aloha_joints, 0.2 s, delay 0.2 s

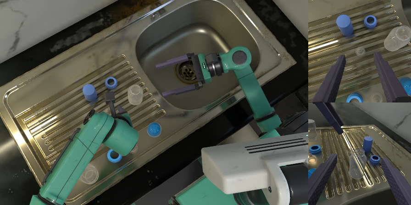R joints -8 13 11 109 -96 79 -73, 419 -72 130, 36 89 -28, 93 -38 0, 80. L joints 74 64 -75 130 -121 75 53, 420 114 121, 52 -13 -84, -23 -97 0, 50. Torso joints 763. Camera 145 206 1098, 23 -21 -95, -56 -83 5
[1.283, 1.121, -1.303, 2.268, -2.108, 1.304, 0.933, 0.63, -0.140, 0.220, 0.193, 1.901, -1.668, 1.376, -1.275, 1.00, 0.763]

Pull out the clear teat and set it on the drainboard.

[1.288, 1.121, -1.298, 2.271, -2.099, 1.312, 0.933, 0.63, -0.135, 0.257, 0.240, 1.940, -1.622, 1.416, -1.227, 1.00, 0.763]
